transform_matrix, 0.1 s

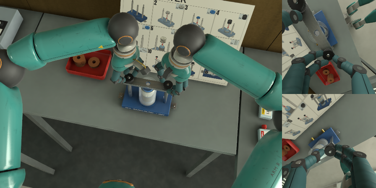R 489 -100 166, 1 12 -99, -62 -78 -10, 24, tips 0 -20 146, 12 22 148, -12 20 147. L 500 28 165, 0 1 -100, -81 58 1, 15, tips 0 17 144, 12 -21 147, -12 -8 143. Base. Camera 116 -65 905, 41 5 -91, 13 -99 0
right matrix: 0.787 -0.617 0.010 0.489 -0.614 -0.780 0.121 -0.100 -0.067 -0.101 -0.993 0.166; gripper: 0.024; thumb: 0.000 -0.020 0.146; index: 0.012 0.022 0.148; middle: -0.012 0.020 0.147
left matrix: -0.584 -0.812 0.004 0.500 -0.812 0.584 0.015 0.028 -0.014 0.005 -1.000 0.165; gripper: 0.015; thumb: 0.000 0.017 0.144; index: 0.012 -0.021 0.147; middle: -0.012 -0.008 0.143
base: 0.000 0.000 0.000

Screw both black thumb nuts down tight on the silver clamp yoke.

right matrix: 0.792 -0.611 0.012 0.490 -0.607 -0.785 0.123 -0.101 -0.066 -0.105 -0.992 0.166; gripper: 0.006; thumb: 0.000 -0.003 0.139; index: 0.012 0.005 0.142; middle: -0.012 0.006 0.142
left matrix: -0.790 -0.613 -0.001 0.496 -0.613 0.790 0.013 0.021 -0.008 0.011 -1.000 0.165; gripper: 0.000; thumb: 0.000 -0.006 0.133; index: 0.012 0.005 0.137; middle: -0.012 -0.003 0.141
base: 0.000 0.000 -0.001
